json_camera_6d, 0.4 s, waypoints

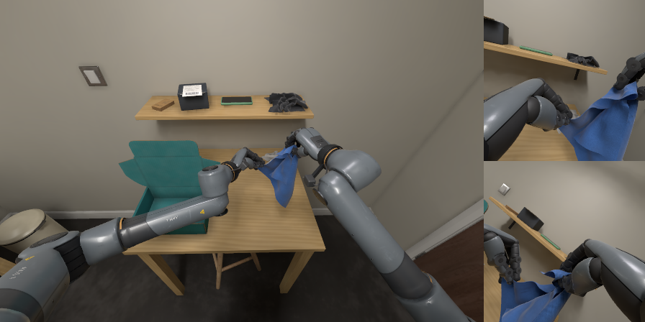R 160 -41 586, -21 18 96, -27 -96 12, 0, tips 15 43 122, 24 56 124, 6 57 125, -13 51 121. L 67 10 652, 78 26 56, 16 80 -58, 0, tips 14 -45 123, 24 -50 125, 6 -51 126, -13 -47 121. Base. Head 0 42. Camera 1461, 0 -74 -67
{"right": {"position": [0.160, -0.041, 0.586], "rotation": [-0.939, 0.235, -0.251, -0.270, -0.956, 0.116], "gripper": 0.000, "thumb": [0.015, 0.043, 0.122], "index": [0.024, 0.056, 0.124], "middle": [0.006, 0.057, 0.125], "ring": [-0.013, 0.051, 0.121]}, "left": {"position": [0.067, 0.010, 0.652], "rotation": [0.600, -0.547, -0.584, 0.158, 0.796, -0.584], "gripper": 0.000, "thumb": [0.014, -0.045, 0.123], "index": [0.024, -0.050, 0.125], "middle": [0.006, -0.051, 0.126], "ring": [-0.013, -0.047, 0.121]}, "base": [0.000, 0.000, 0.000], "head": [0.000, 0.734]}

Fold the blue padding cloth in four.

{"right": {"position": [0.163, -0.035, 0.592], "rotation": [-0.914, 0.261, -0.311, -0.311, -0.943, 0.122], "gripper": 0.000, "thumb": [0.018, 0.052, 0.119], "index": [0.023, 0.049, 0.122], "middle": [0.006, 0.052, 0.123], "ring": [-0.013, 0.051, 0.121]}, "left": {"position": [0.058, -0.004, 0.637], "rotation": [0.730, -0.391, -0.560, 0.049, 0.847, -0.529], "gripper": 0.000, "thumb": [0.021, -0.073, 0.110], "index": [0.022, -0.034, 0.117], "middle": [0.006, -0.039, 0.120], "ring": [-0.013, -0.048, 0.121]}, "base": [0.000, 0.000, 0.000], "head": [-0.002, 0.733]}
